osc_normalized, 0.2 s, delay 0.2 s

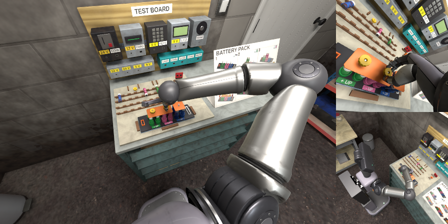R 459 -183 947, -2 0 -100, 91 -41 -2, 18, tips 12 24 105, 21 54 106, 5 54 105, -9 34 50. Base. Head -25 52. Camera 118 -33 1384, 56 -26 -79, -42 -91 0

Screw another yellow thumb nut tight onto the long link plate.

[-0.001, 0.002, -0.002, -0.010, -0.003, -0.658, 0.93, 0.000, 0.005, -0.006, 0.000, 0.000, 0.000, 0.000, 0.000, 0.000, 0.000, 0.005, -0.011, 0.000, 0.000, 0.000, 0.000, 0.000]
